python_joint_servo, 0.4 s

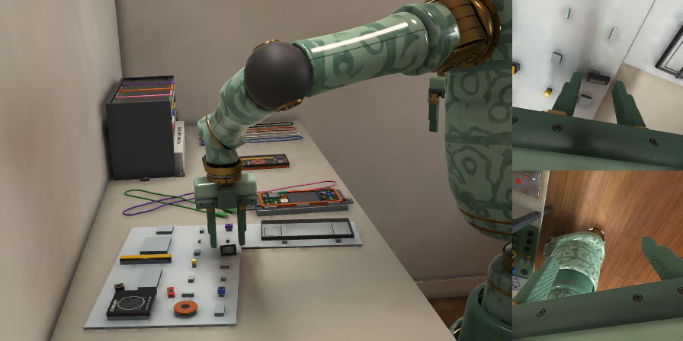R joints 102 61 -109 128 -126 91 -139, 379 -254 890, -1 0 -100, 0 -100 0, 110. L joints 66 84 -86 106 98 -74 14, 372 466 797, 0 0 -100, -53 -85 0, 42. Torso joints 295. Base. Camera -504 1121 1285, 73 -61 -31, -65 -76 -3
right.servo_j([1.778, 1.067, -1.910, 2.240, -2.197, 1.587, -2.426])
right.gripper.move(0.110)
left.servo_j([1.152, 1.465, -1.509, 1.857, 1.714, -1.293, 0.241])
left.gripper.move(0.042)
torso.move(0.295)
base.move(0.000, 0.000, 0.000)

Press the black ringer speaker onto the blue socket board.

left.servo_j([1.127, 1.445, -1.520, 1.833, 1.682, -1.251, 0.235])
